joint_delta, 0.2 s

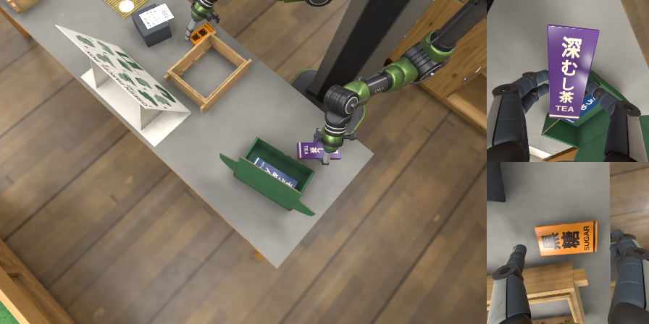R joints 56 -7 101 26 -62 126, 331 -544 47, -3 -13 -99, -98 19 0, 126, tips 0 -75 146, 12 73 147, -12 73 146. L joints -22 0 105 -34 -82 -122, 495 121 115, 3 -1 -100, 79 61 1, 52, tips 0 35 145, 12 -35 147, -12 -35 147. Torso joints 715. Base. Camera 968 90 1167, -25 -14 -96, -61 79 5

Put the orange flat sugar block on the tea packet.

R501502456512538477499t500504500i500496500m500495500 L496605386580610305485t500490499i500510499m500509499 B500500500
